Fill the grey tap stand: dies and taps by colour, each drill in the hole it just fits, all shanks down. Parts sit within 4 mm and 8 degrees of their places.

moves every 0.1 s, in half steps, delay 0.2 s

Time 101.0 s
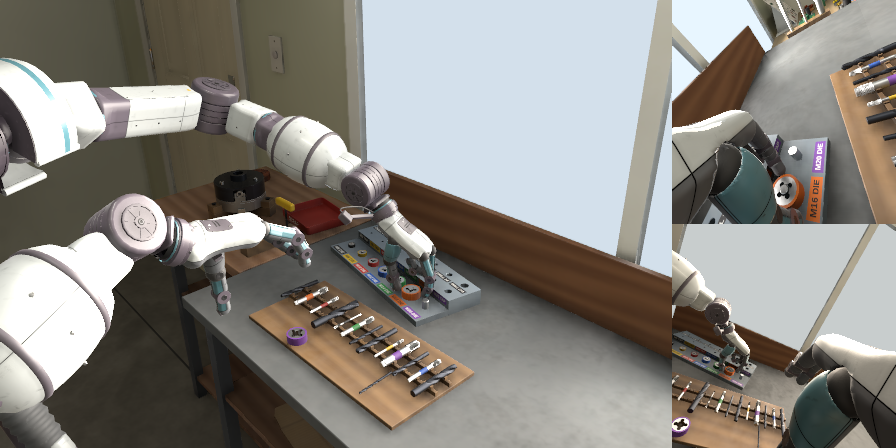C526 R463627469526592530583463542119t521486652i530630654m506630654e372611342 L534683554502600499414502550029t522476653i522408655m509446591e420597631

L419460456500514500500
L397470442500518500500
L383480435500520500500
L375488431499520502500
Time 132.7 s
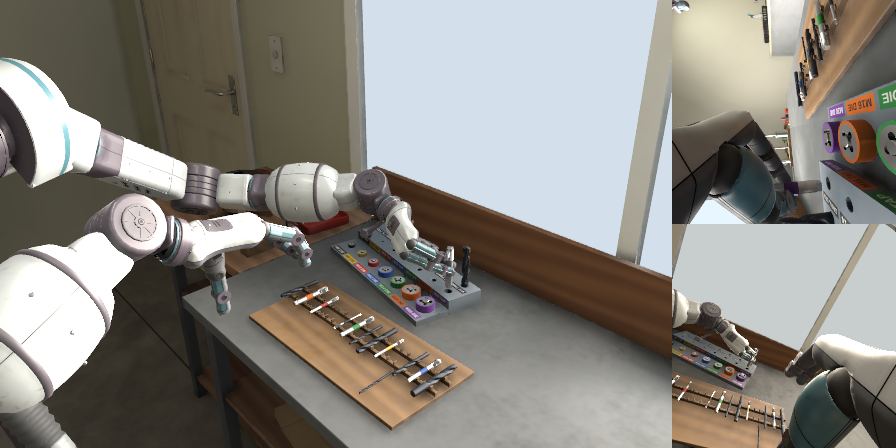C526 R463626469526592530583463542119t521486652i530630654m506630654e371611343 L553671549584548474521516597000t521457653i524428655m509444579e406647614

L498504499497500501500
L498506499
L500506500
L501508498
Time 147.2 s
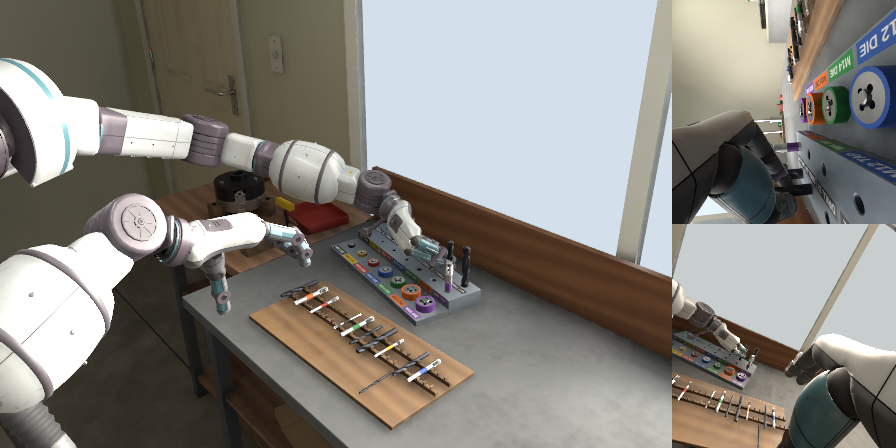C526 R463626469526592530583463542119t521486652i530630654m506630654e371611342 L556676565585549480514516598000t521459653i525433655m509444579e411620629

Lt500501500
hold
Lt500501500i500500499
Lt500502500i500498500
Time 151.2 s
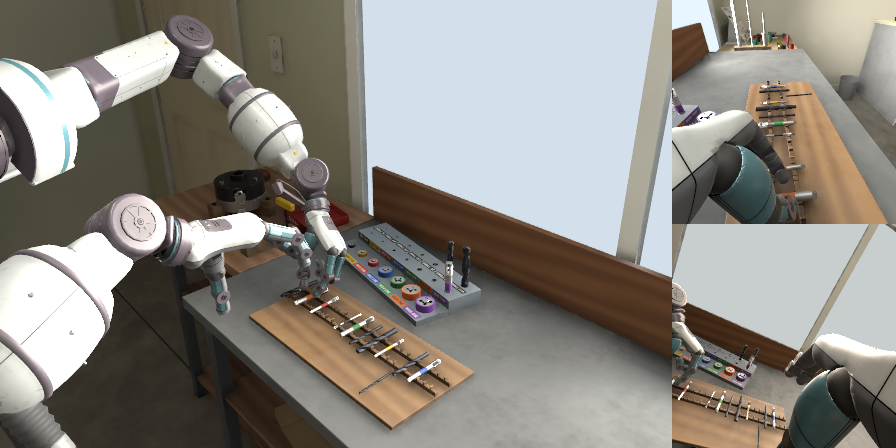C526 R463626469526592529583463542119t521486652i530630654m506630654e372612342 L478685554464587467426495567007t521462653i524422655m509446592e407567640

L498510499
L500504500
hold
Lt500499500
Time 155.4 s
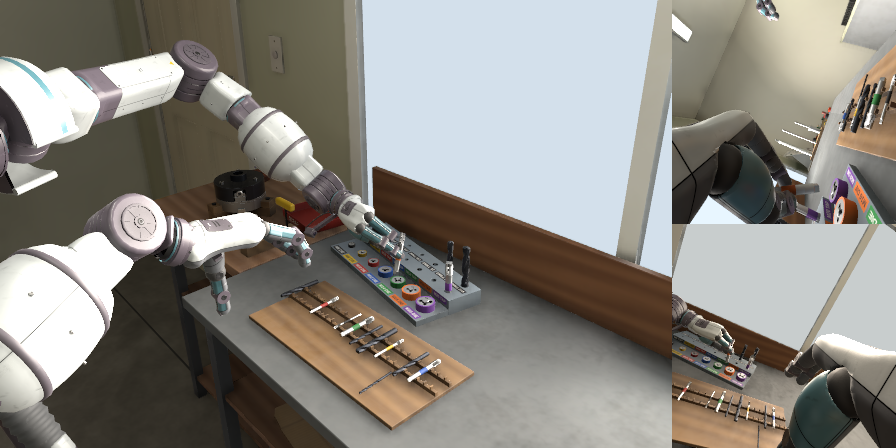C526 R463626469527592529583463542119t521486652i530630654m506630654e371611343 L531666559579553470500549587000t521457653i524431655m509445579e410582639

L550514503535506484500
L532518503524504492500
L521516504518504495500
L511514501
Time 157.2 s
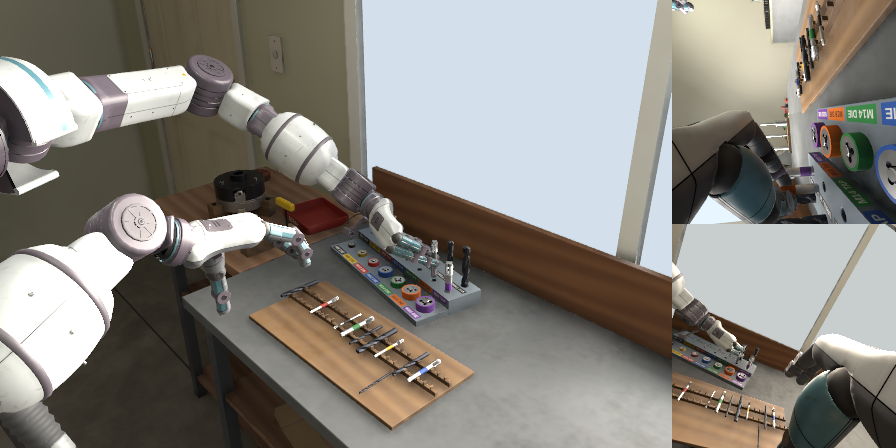C526 R463626469526592530583463542119t521486652i530630654m506630654e371611343 L546672561586548480512518598000t521457653i524431655m509445579e417588634

L500508500
L500508500
L500508500
L500510500
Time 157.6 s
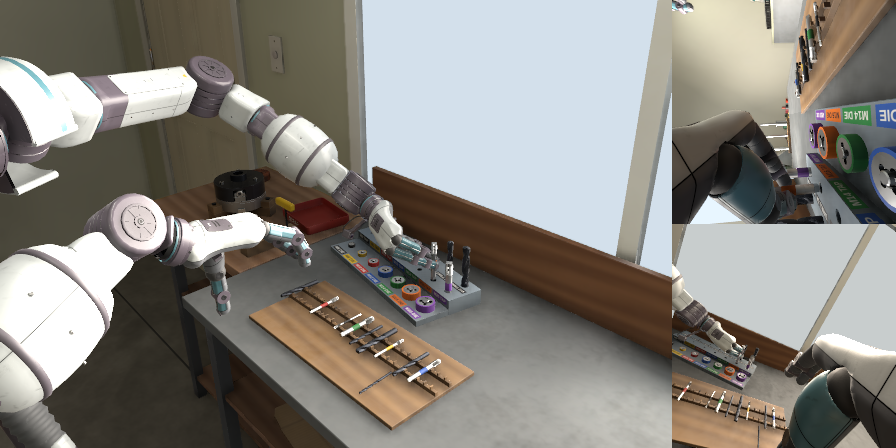C526 R463626469526592530583463542119t521486652i530630654m506630654e371611343 L546674561586548480513518597000t521457653i524431655m509445579e417588634

L500512500
L500510500
L500510500
L500510500
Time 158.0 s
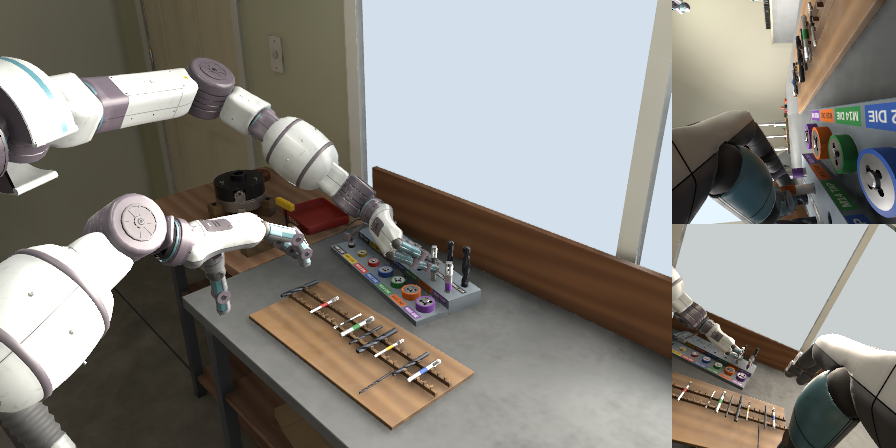C526 R463626469526592530583463542119t521486652i530630654m506630654e371611343 L546676561586548480512518597000t521457653i524431655m509445579e418589633

L500512500
L500512500
L498512499
L498512499
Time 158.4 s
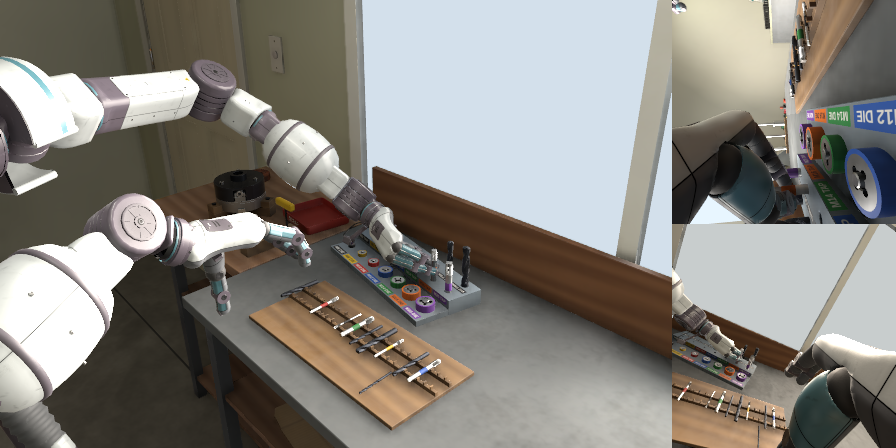C526 R463626469526592530583463542119t521486652i530630654m506630654e371611343 L546678561586548480512518597000t521457653i524431655m509445579e418591633

L500510500
L500506500
hold
hold
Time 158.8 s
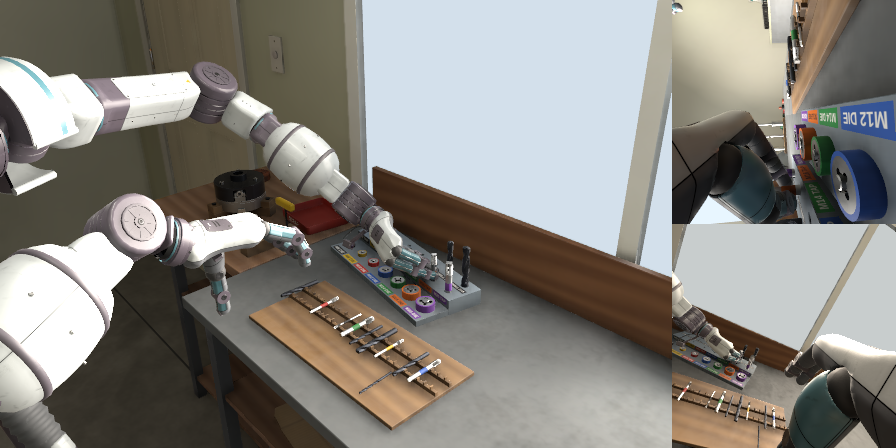C526 R463626469526592530583463542119t521486652i530630654m506630654e371611343 L546680561586548480512518597000t521457653i524431655m509445579e419592632

Lt503486496i502513495m500499499
Lt501493498i501506498
Lt499500500i500500501m500501500
Lt500501500i500499500m500501501
Lt500501500
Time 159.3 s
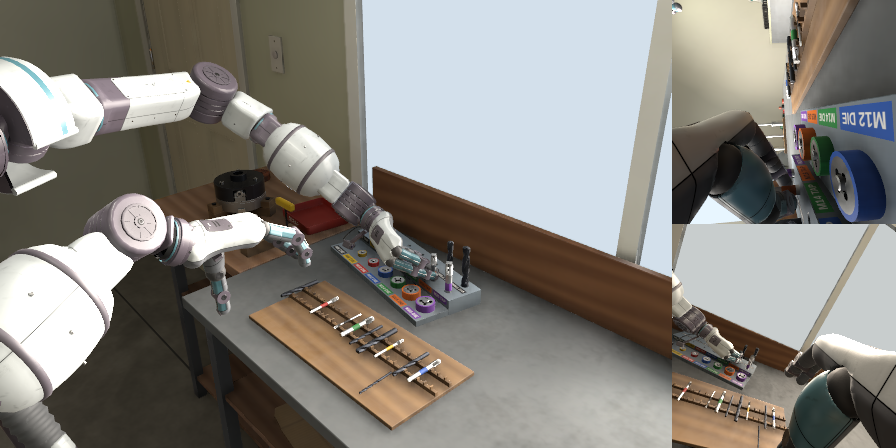C526 R463626469526592530583463542119t521486652i530630654m506630654e371611343 L546680561586548480512518598000t522457653i524430655m509444579e419592632

Lt500501500i500500499
Lt500501500i500499500
Lt500504500i499494500m500500501
Lt500505500i499492500m500502504
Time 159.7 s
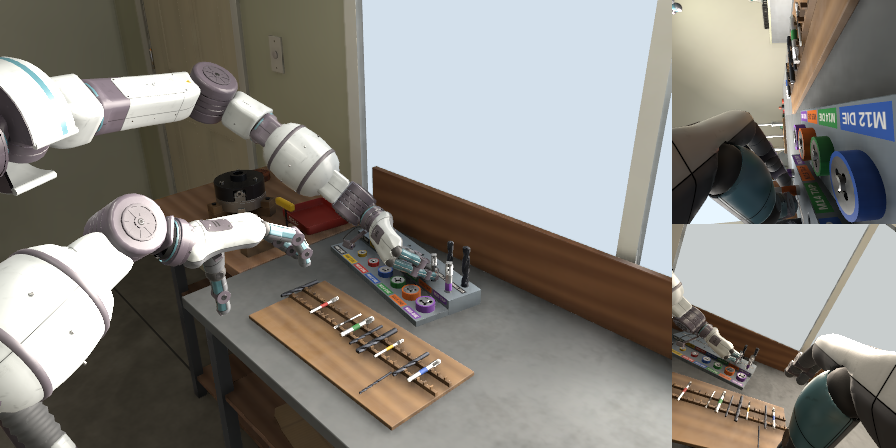C526 R463626469526592530583463542119t521486652i530630654m506630654e371611343 L546680560586548480512518598002t521459653i524429655m509445580e419592632

Lt500503500i499494500m500501508
Lt500500499i500498500m500499506
L487492505t500499500m500500504
L467478508t500499500m499499507
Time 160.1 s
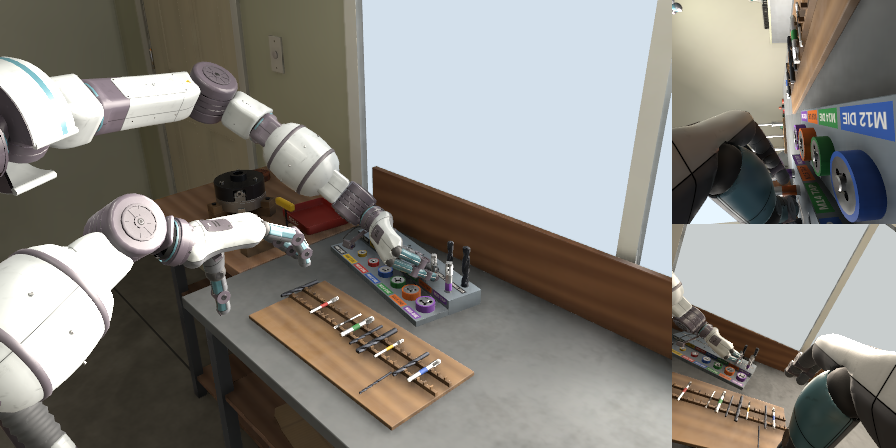C526 R463626469526592530583463542119t521486652i530630654m506630654e371611343 L545680560586548480512518598009t521463653i523422655m509447585e419592632

L453468506491506505500i500501500
L449468495480516513500t500495499i500505499m500499503
L454476484471532517500t500498500i500501500m500500501
L464484473466546519500t500496499i500503499
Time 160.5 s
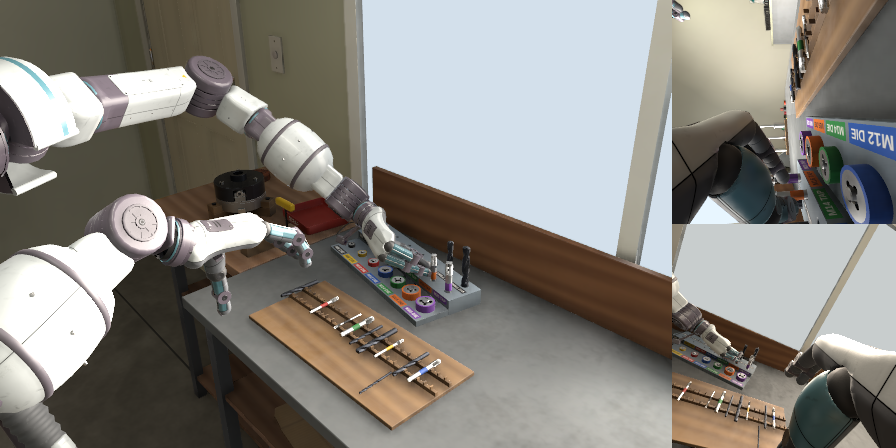C526 R463626469527592530583463542119t521486652i530630654m506630654e371611343 L539675561584548476514522596008t521462653i524422655m508446592e414587636

L469492463465558516500t501492498i501507498m500500497
L471496454471564508500t500499500i500501500m500500501
L473498446483568494500t501496499i501504499m500500498e571556437
L474498440495568482500t501492498i501508498m500500496
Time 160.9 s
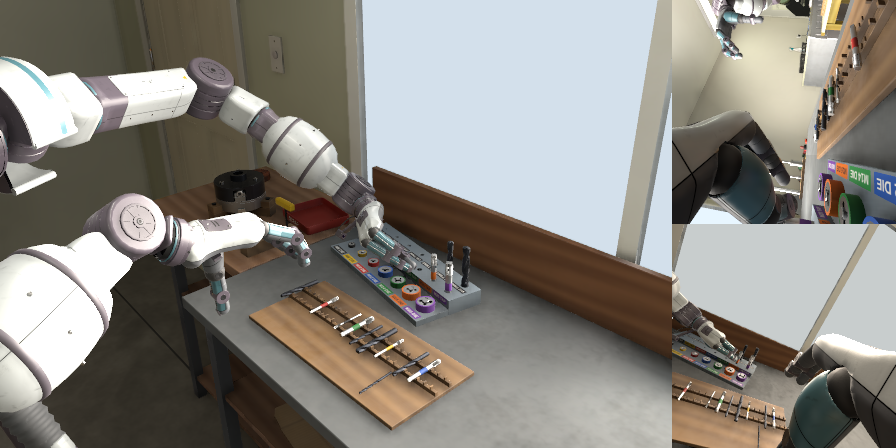C526 R463626469526592529583463542119t521486652i530630654m506630654e371611343 L530672554565548441540545580000t522456652i524428653m509446591e421594630

L477496435511564474500t499504501i499496501m500500501
L478496436524560470500t499506502
L481496439535554466500m500500503
L483496445542550465500m500500502
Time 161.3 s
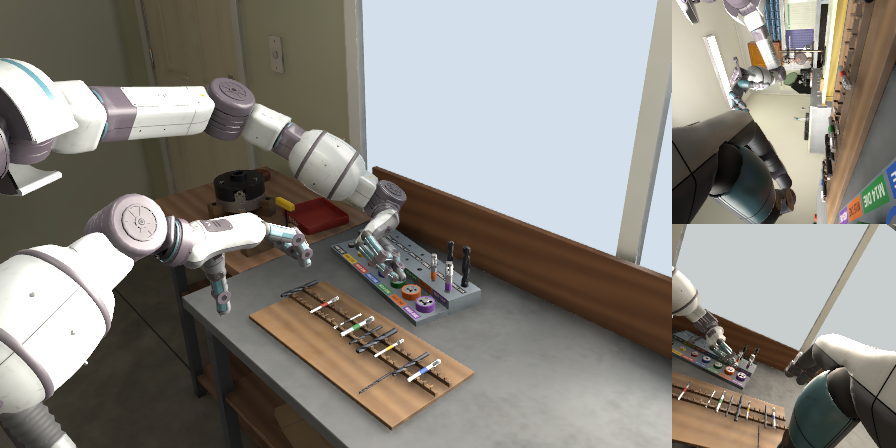C526 R463626469526592529583463542119t521486652i530630654m506630654e372611343 L522671539535543417580533551000t521456652i524427654m509446591e433600619

L485494450547546468500
L486494453551542469500m500500501
L487494454554538471500e529458477
L486496455558536473500
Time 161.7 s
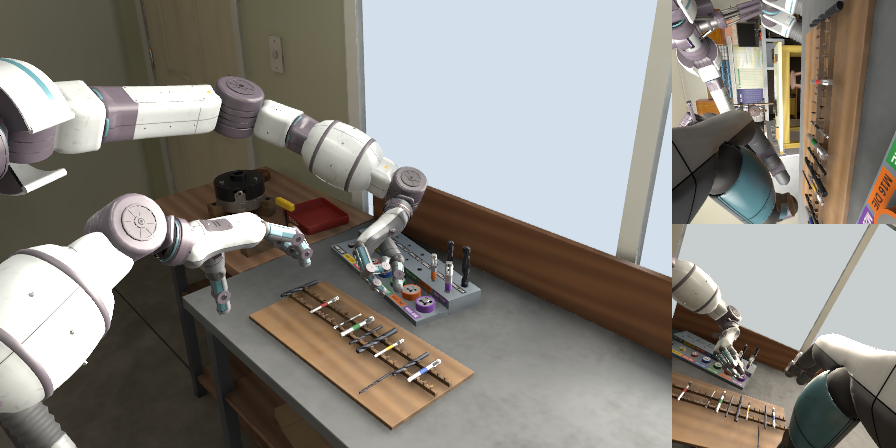C526 R463626469526592529583463542119t521486652i530630654m506630654e371611343 L519671530522558422595503530004t521460653i524424655m509446593e439595615

L486496455560536474500
L486498457561534477500
L486500460563532477500
L488502461563530480500
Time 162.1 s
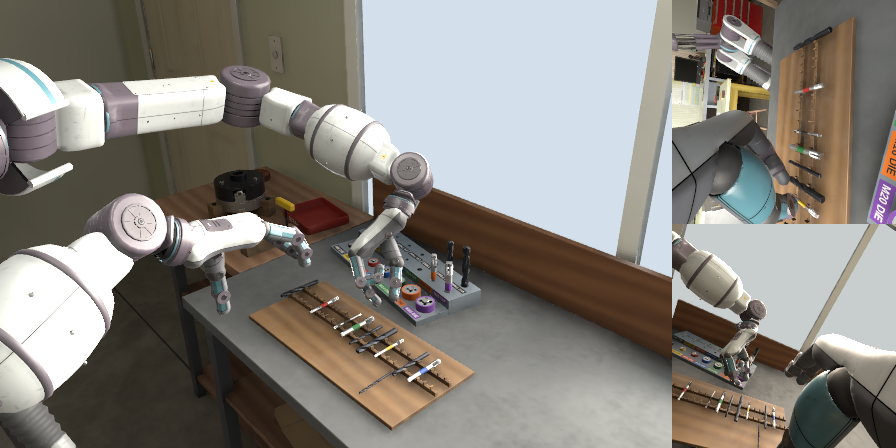C526 R463626469526592529583463542119t521486652i530630654m506630654e372611342 L515672522519584449597476497004t521460653i524424655m509446593e446588608

L486504460566530484500e558476415
L486506460568528485500e564478398
L488508461567526486500e563482386
L486514464568526489500
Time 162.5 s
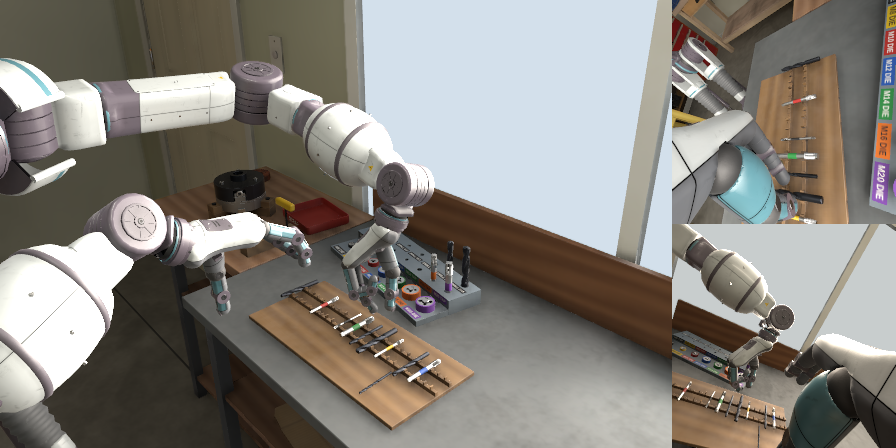C526 R463626469527592529583463542119t521486652i530630654m506630654e372611343 L513673516525596485589471465004t521460653i524424655m509446593e457583592

L489516468565522490500
L489524472560520492500
L492530480547514494500e531506397
L494534490533510496500e522496415
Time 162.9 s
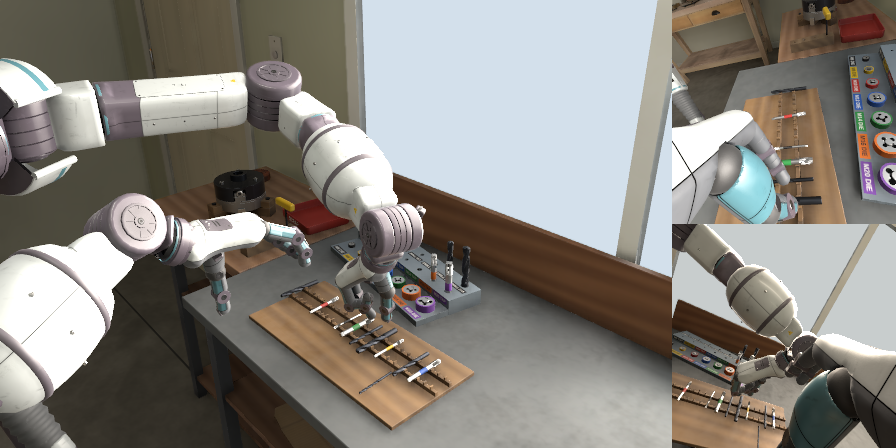C526 R463626469526592529583463542119t521486652i530630654m506630654e372612342 L512675511531593518581484443005t521460653i524424655m509446593e467583569

L496528498520504496500e513492442
Le506496474
L499504502502500501500
hold
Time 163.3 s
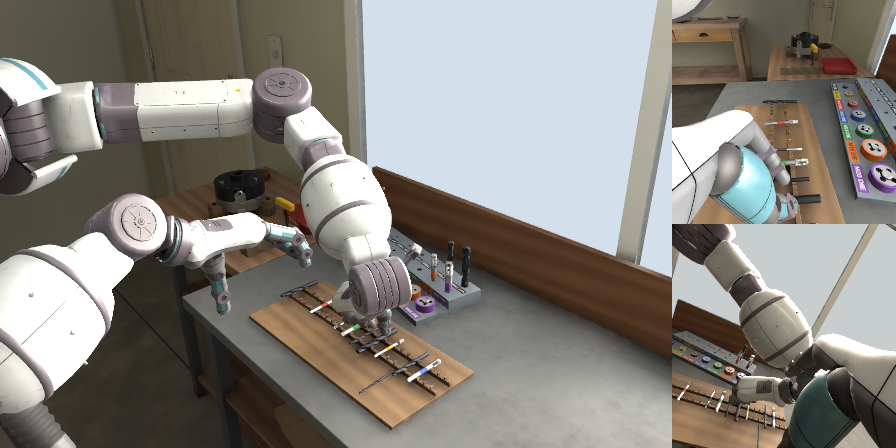C526 R463626469526592530583463542119t521486652i530630654m506630654e371611343 L511680510536586535577494436005t521460653i524424655m509446593e470582557

hold
L498508499
L496520500
L497528501
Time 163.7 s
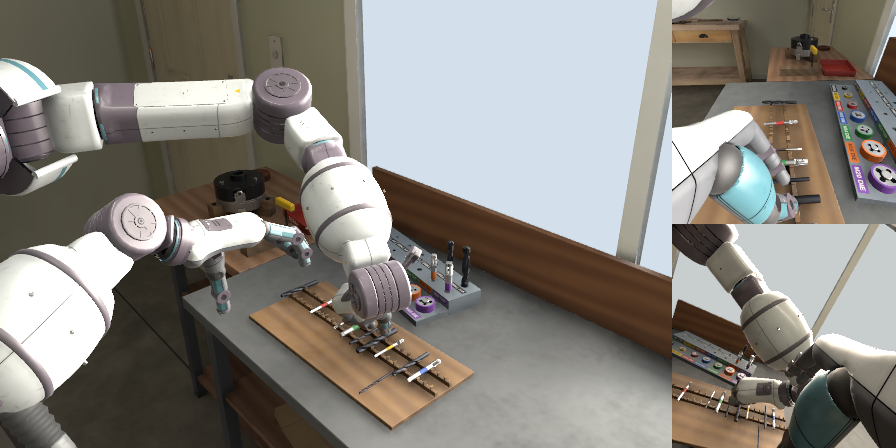C526 R463626469527592529583463542119t521486652i530630654m506630654e372612342 L511680510535587535577494436005t521460653i524424655m509446593e470582557

L500530500500502500500
L500528500
L498522499
L498514499
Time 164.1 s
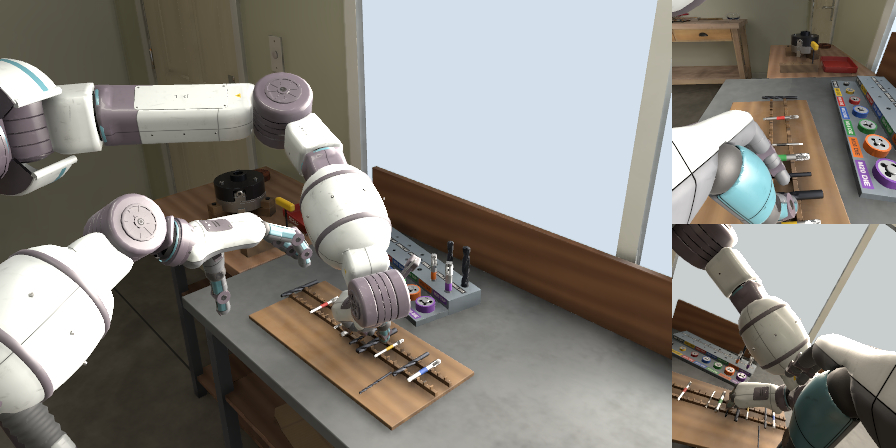C526 R463626469526592529583463542119t521486652i530630654m506630654e372612342 L511686510536587535576495436005t521460653i524424655m509446593e470585556

L499508502499500502500t499497500i500502500
Lt498495500i500504500
Li501505500
Lt498493499i500505500
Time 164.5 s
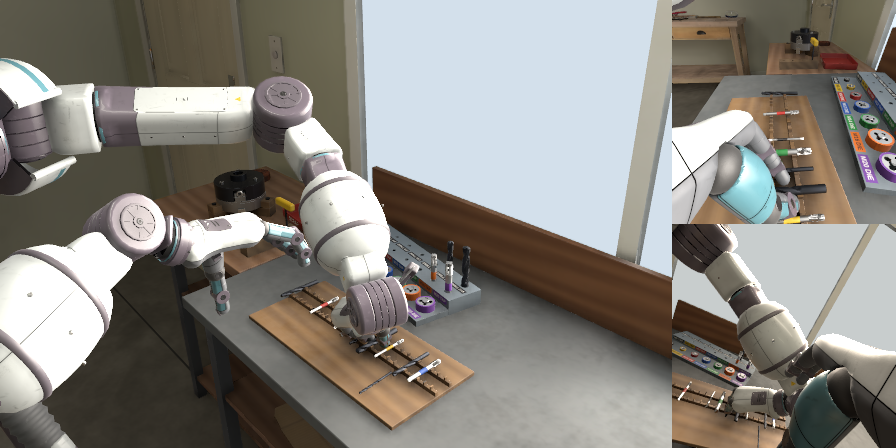C526 R463626469527592530583463542119t521486652i530630654m506630654e371612342 L510688510536587534576494435004t523459654i524425655m509446593e470586556

Lt499498499i500503500
Lt501494498i501504498m500500499
Lt501489496i502510496m500501496
Lt501484495i502513495
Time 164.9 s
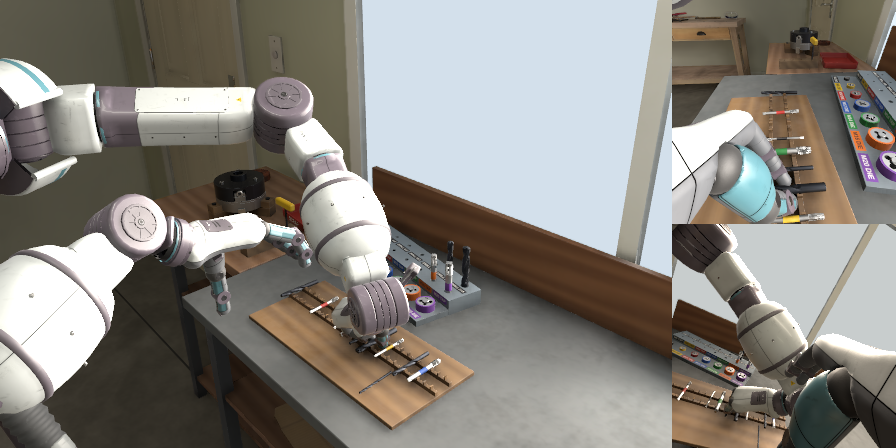C526 R463626469526592530583463542119t521486652i530630654m506630654e372612342 L511688510535587534576495435000t521456654i524428655m509446593e470586556

Lt501489497i501508498m500500496
L500500500t501494499i501504499m500500496
Lm500500496
Li501505498m500500496
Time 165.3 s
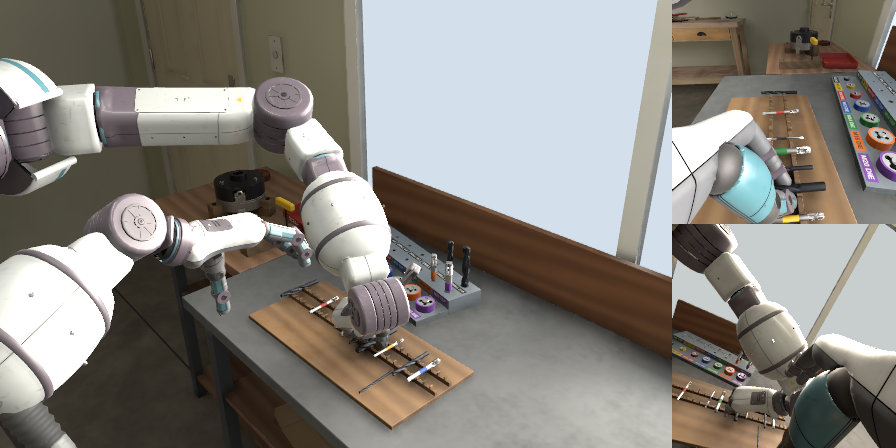C526 R463626469526592530583463542119t521486652i530630654m506630654e372612342 L511688510535587534576495435000t521455653i524429655m509446589e470586556

Lm500500496
L500496500
L500482500m500500496
L502462501496498498500
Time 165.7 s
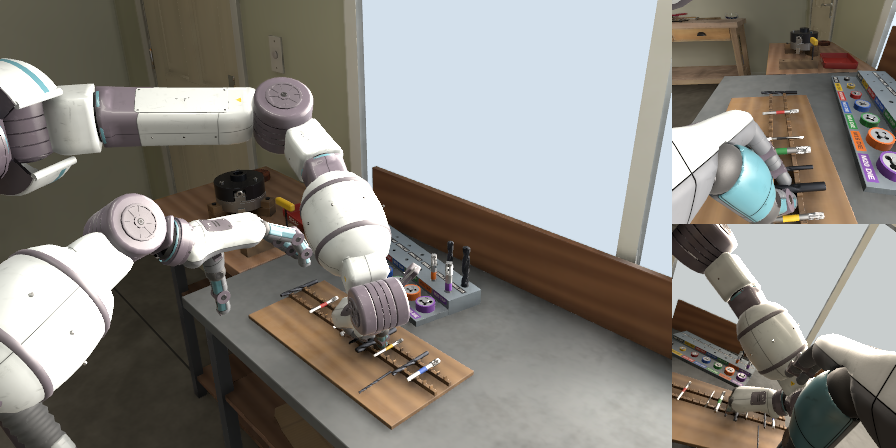C526 R463626469526592530583463542119t521486652i530630654m506630654e372612342 L511688510535587534576495435000t522455653i525428655m509446584e470586556

L503440504487488496500
L504424509477476493500t501493498i501507498m500498498
L510414521464464491500t501492498i501508498
L515414532454458489500t501490497i501509497e462460617
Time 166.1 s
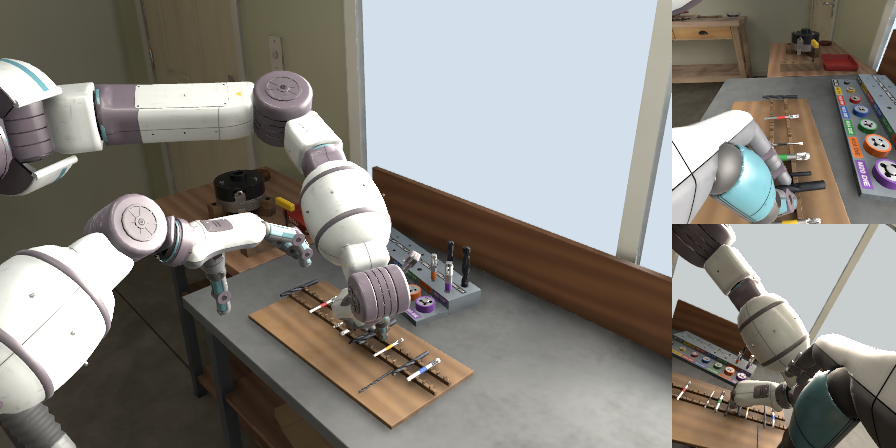C526 R463626469526592530583463542119t521486652i530630654m506630654e372612342 L511680510535588531579490440000t522455653i525428655m509446581e468581564

L523420545449454486500t501489497i501511497e449464631
L527430554449452486500t501488496i502512496m500500499
L534446566449450486500t501487495i502513495
L538462577449452486500t502487495
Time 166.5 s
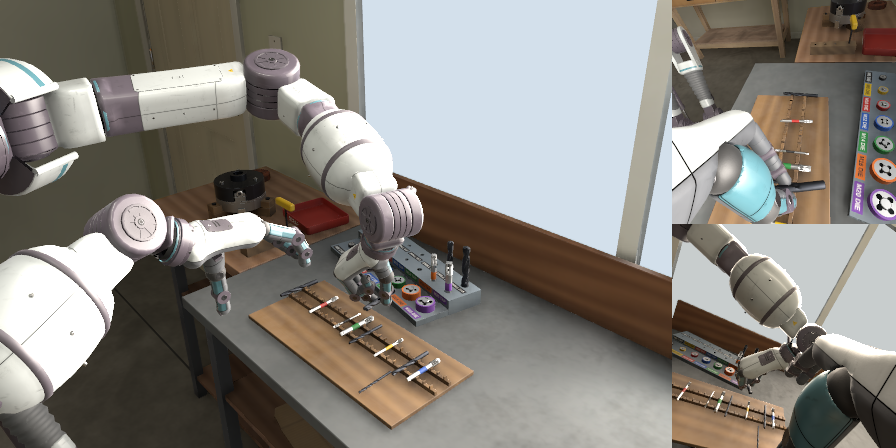C526 R463626469527592530583463542119t521486652i530630654m506630654e371611343 L515663516537592513590468472000t521455653i524428655m509444579e459574588

L541476583449452486500
L543484584447452485500t502487496
L543492584447452485500
L542496586447452485500
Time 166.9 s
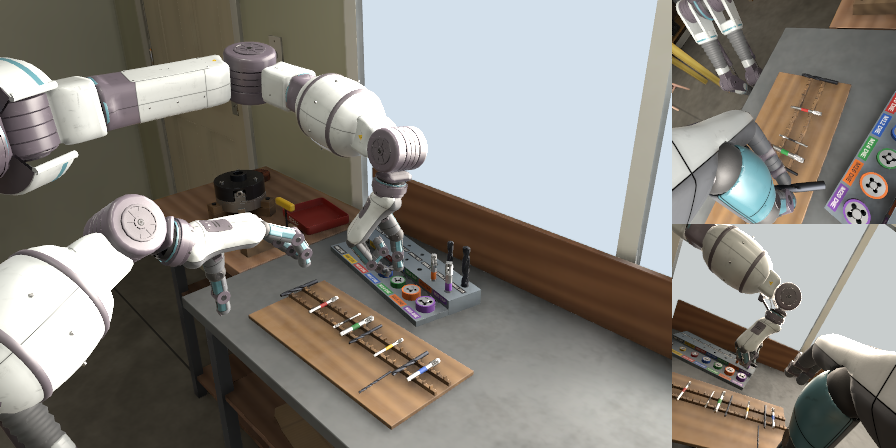C526 R463626469527592530583463542119t521486652i530630654m506630654e371611342 L523655531545589495589457517000t521455653i524429654m509444578e444576611

L542502586449452486500
L542504586448452483500
L543506584448452483500
L543510584448452483500
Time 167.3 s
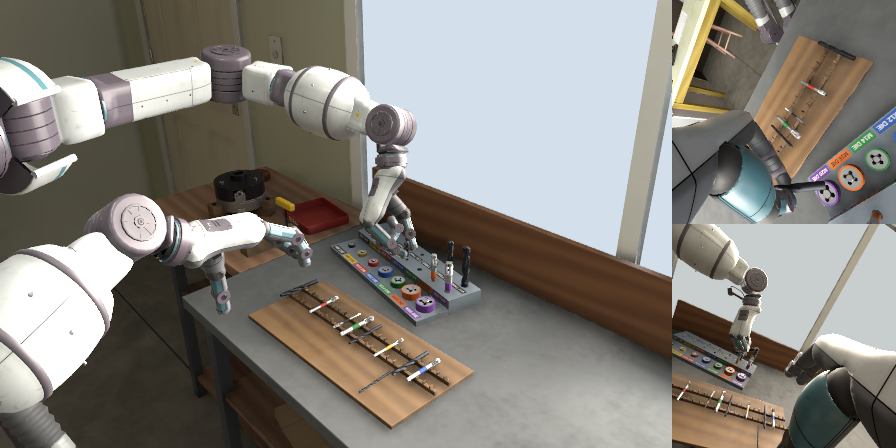C526 R463626469527592530583463542119t521486652i530630654m506630654e371611342 L532654547557580482572463559000t521455653i524429654m509444578e427579627

L544512582448452483500
L540516580452452485500
L534522571458458486500
L528526556464464487500
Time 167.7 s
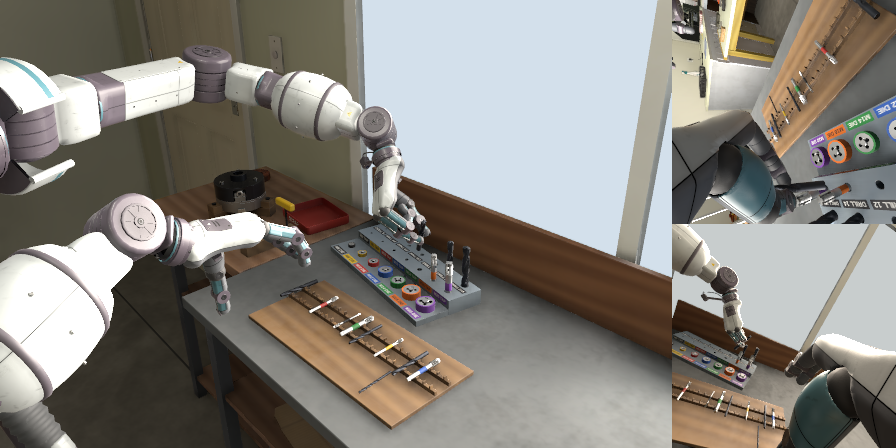C526 R463626469527592530583463542119t521486652i530630654m506630654e371611343 L541655563572566477543483589000t521455653i524429654m509444578e416581635

L523532547468466488500
L521536539470470489500
L516540535473474491500
L513540524479478492500
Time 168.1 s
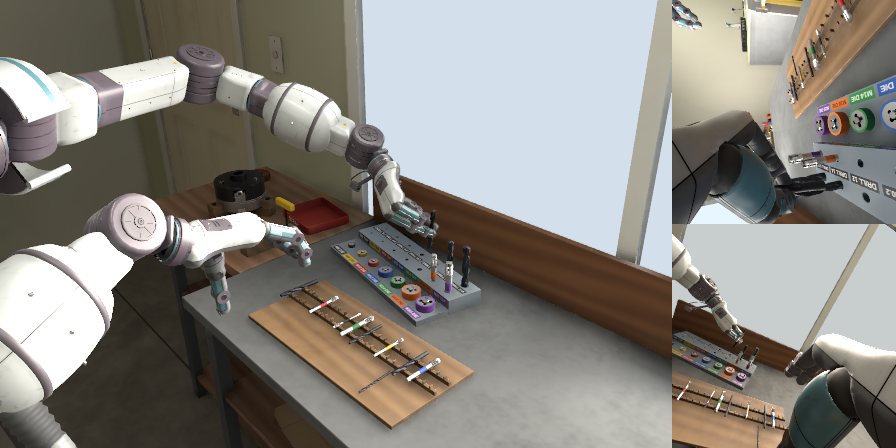C526 R463626469527592530583463542119t521486652i530630654m506630654e371611343 L548661574582554482517508598000t521455653i524429654m509444578e413582637

L506538514486484493500
L502528505493490496500
L500518504496496498500
hold
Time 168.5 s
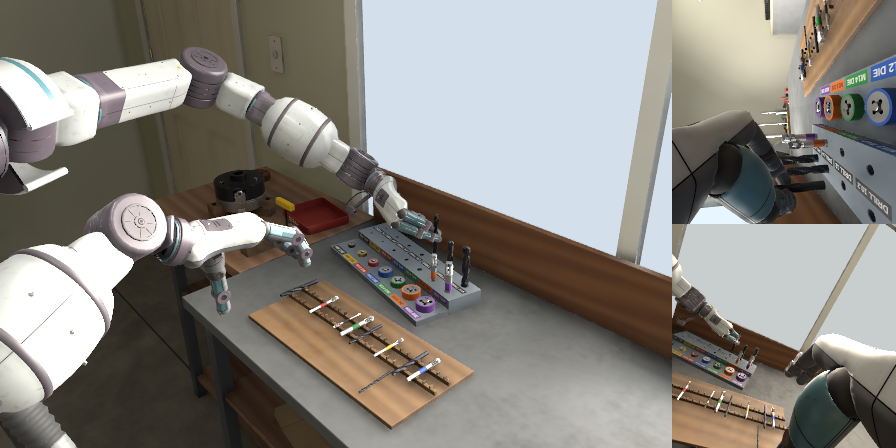C526 R463626469526592529583463542119t521486652i530630654m506630654e371611343 L550668578586549486506518598000t521455653i524429654m509444578e414584636

hold
hold
hold
hold
hold
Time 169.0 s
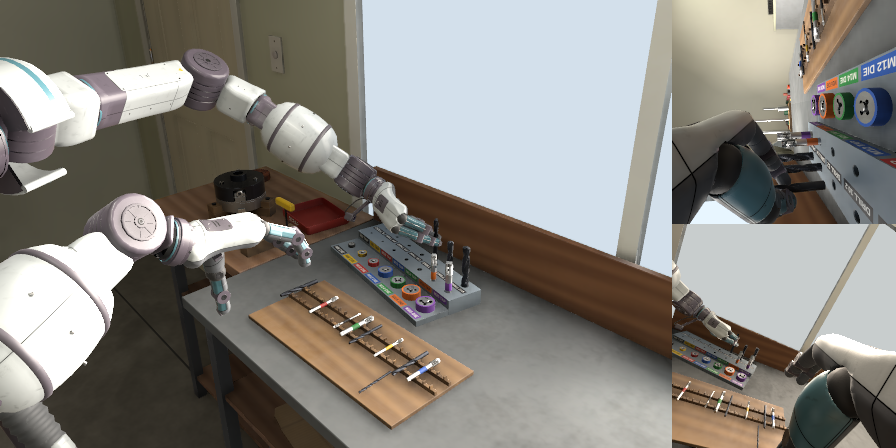C526 R463626469526592530583463542119t521486652i530630654m506630654e371611343 L550668578586548486506519598000t521455653i524429654m509444578e414584636

L499504497503500499500
L499508497504500500500
L499510497504500500500
L500508500
L500508500
L500508500
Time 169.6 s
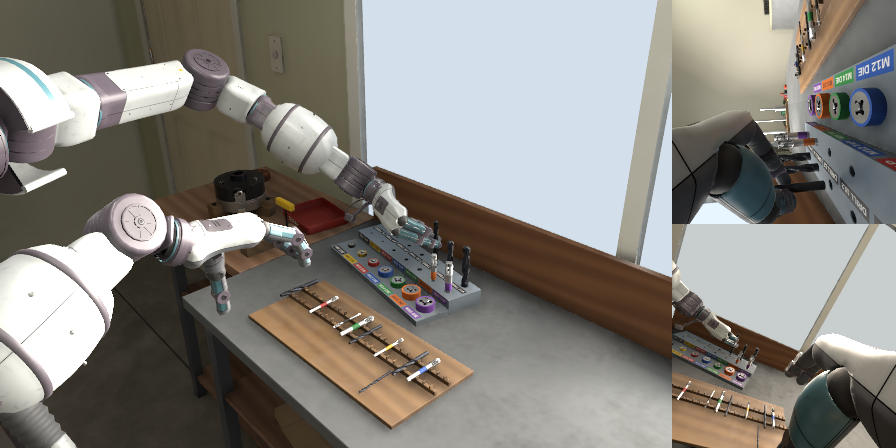C526 R463626469526592530583463542119t521486652i530630654m506630654e371611343 L550670578587548487506516598000t521455653i524429654m509444578e415585636

L500508500
L500506500
L500504500
L500504500
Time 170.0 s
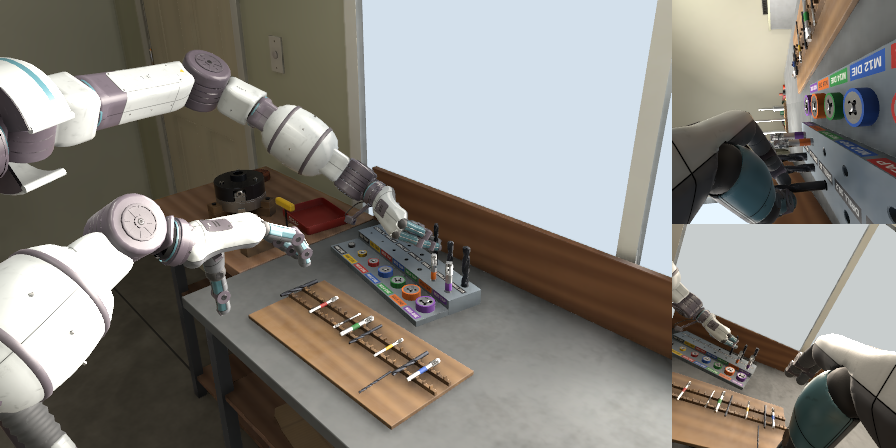C526 R463626469526592529583463542119t521486652i530630654m506630654e371611343 L550672578587548487506516598000t521455653i524429654m509444578e415585635

L500508500
L500510500
L500512500
L500510500
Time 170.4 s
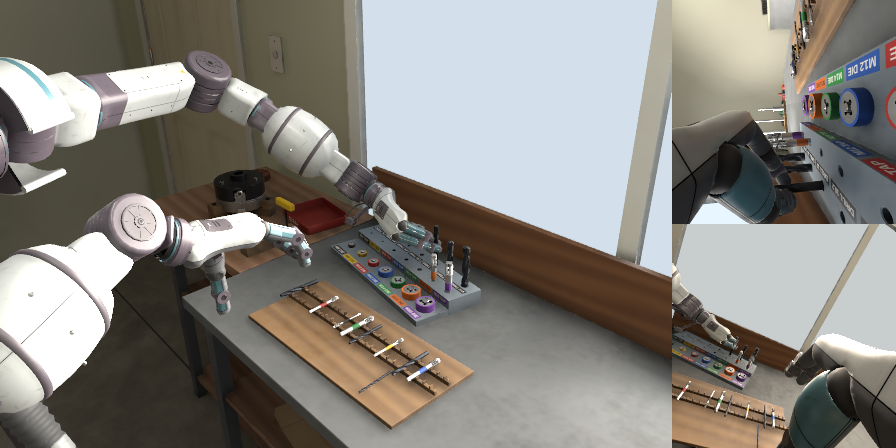C526 R463626469526592530583463542119t521486652i530630654m506630654e371611343 L550673578587548487506516598000t521455653i524429654m509444578e416586635

L500510500
L499510502
L497512501
L498512499
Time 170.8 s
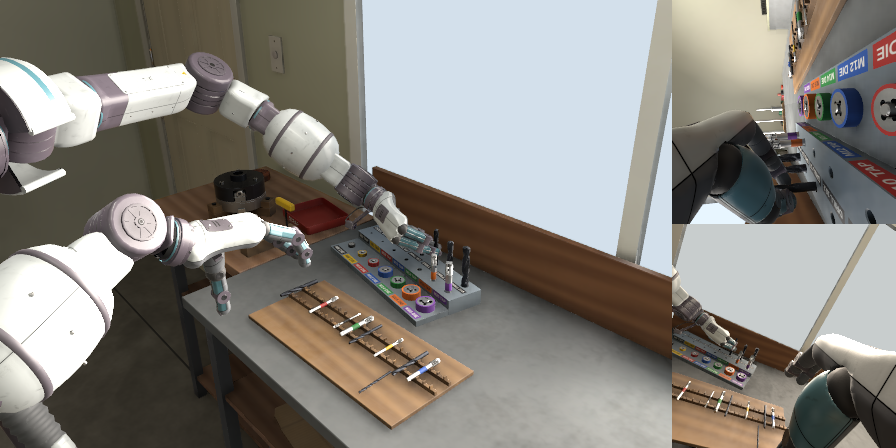C526 R463626469526592530583463542119t521486652i530630654m506630654e371611343 L550675578587548487506516598000t521455653i524429654m509444578e417587634

L500512500
L500510500
L500506500
hold
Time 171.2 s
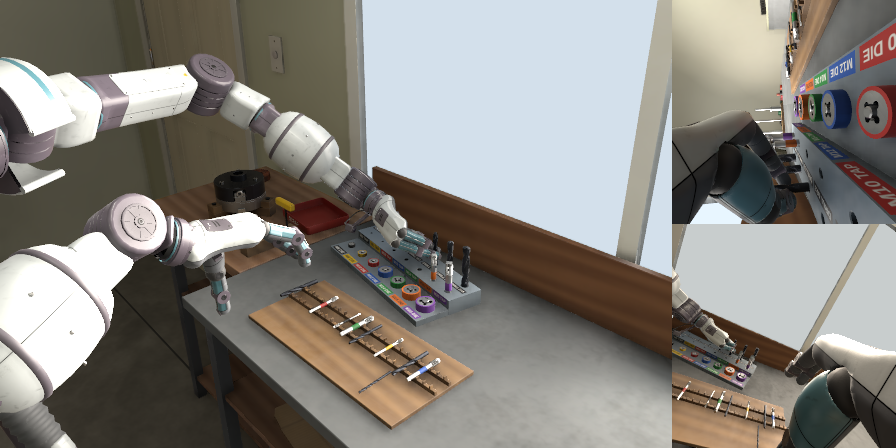C526 R463626469526592529583463542119t521486652i530630654m506630654e371611343 L550678578587548487506516598000t521455653i524429654m509444578e418587634

hold
Lt503488497i502511497
Lt501495499i501505499
Lt500501500i500500499
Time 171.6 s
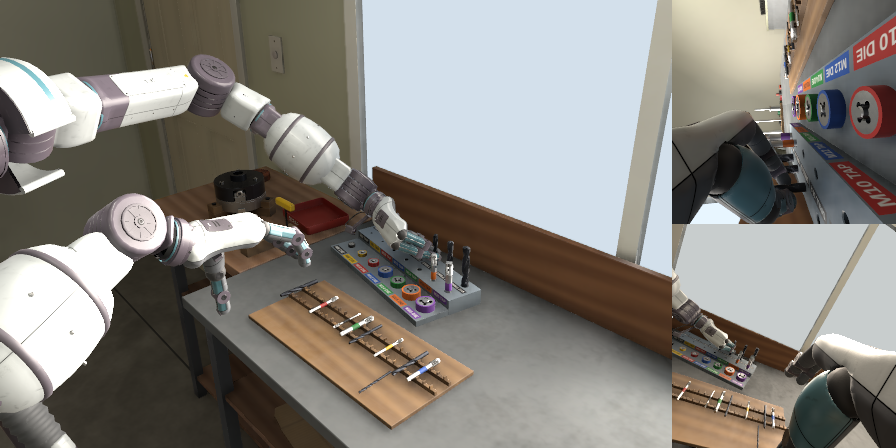C526 R463626469526592530583463542119t521486652i530630654m506630654e371611343 L550678578587548487506516598000t521455653i524429654m509444578e418588634

Li500500499
Li500499500
Lt500500499i500499500
Lt500501500i499498500
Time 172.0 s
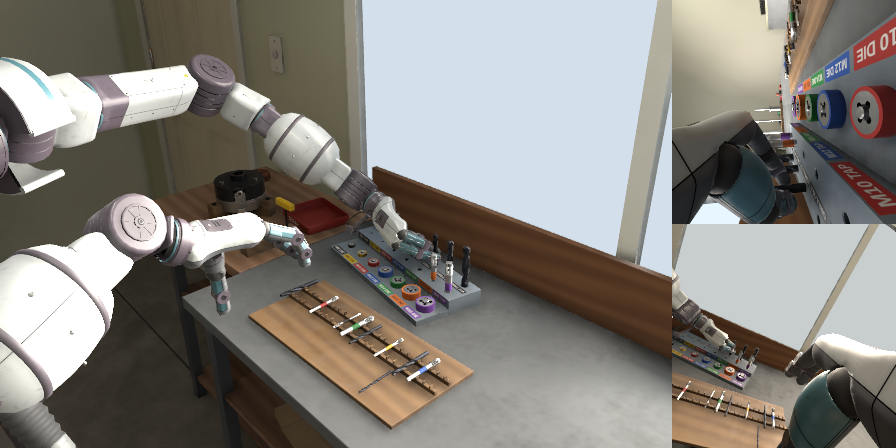C526 R463626469526592530583463542119t521486652i530630654m506630654e371611343 L550678578587548487506516598000t521457653i524428654m509444578e418588634

Lt500503500i499497500
Lt500503500
Lt500503500m500500502
Lt500502500m500504505
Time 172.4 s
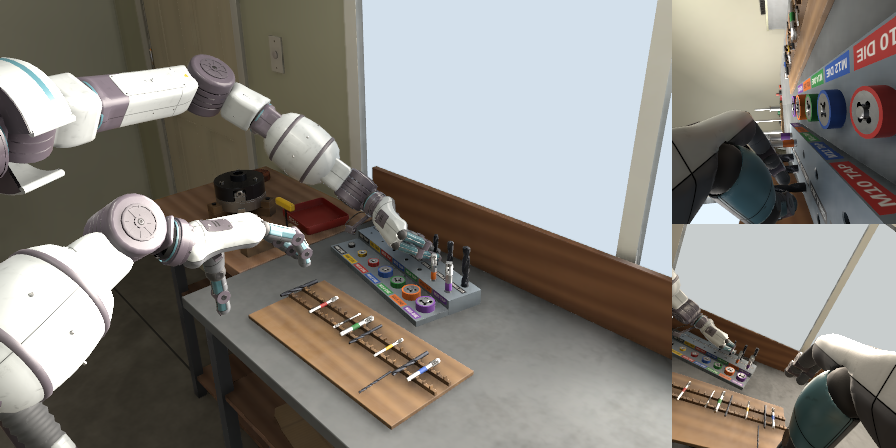C526 R463626469526592530583463542119t521486652i530630654m506630654e371611343 L550678578587548487506516598004t521459653i524425654m509444578e418588634

L486492502i500499500m500500507
L465478503t500499500m500501513
L449468499494504508500m500499510
L441466489481508520500t501495499i501504499m500500505
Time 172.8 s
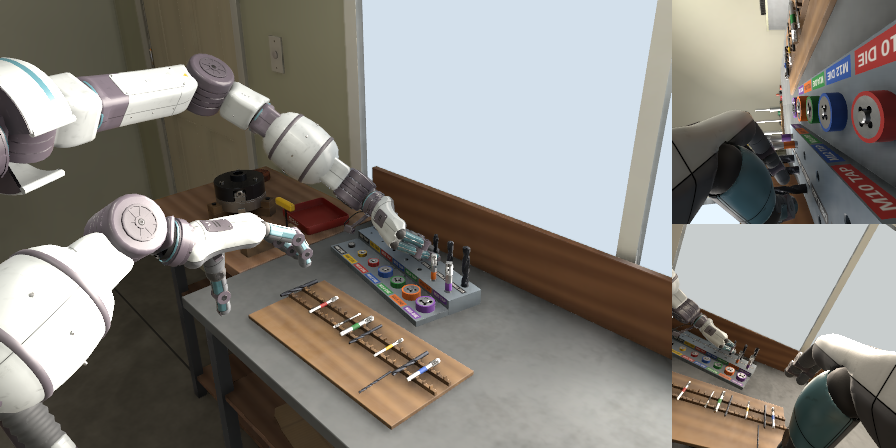C526 R463627469526592530583463542119t521486652i530630654m506630654e371611343 L545676578586549487505517598005t521460653i524423654m509446589e415586635

L445470475471512532500t500499500i500500501m500499502
L452478465463516544500t501498500i500501500
L458484455463518553500t500503501i499497501
L459490448464520558500t500502500i499500500
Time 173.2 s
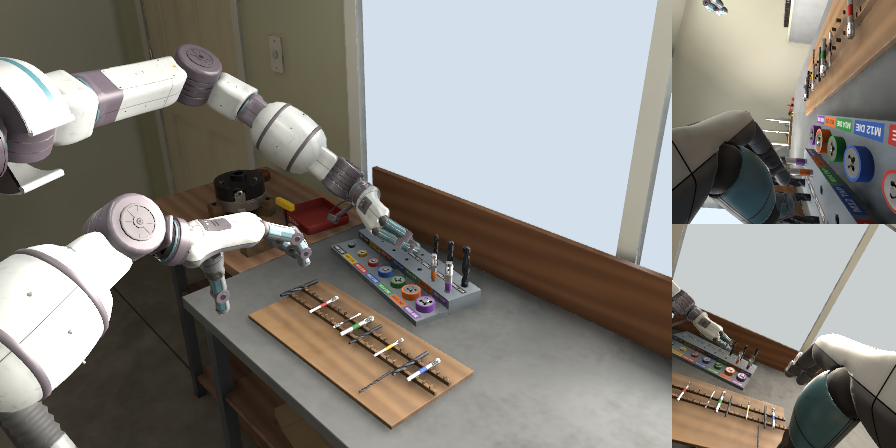C526 R463626469527592530583463542119t521486652i530630654m506630654e371611343 L535671574574561472507535593003t521458653i524424655m509445592e410582639

L460492440472516562500
L460494431479514565500i500501500
L460494422489510568500
L460498420495504569500
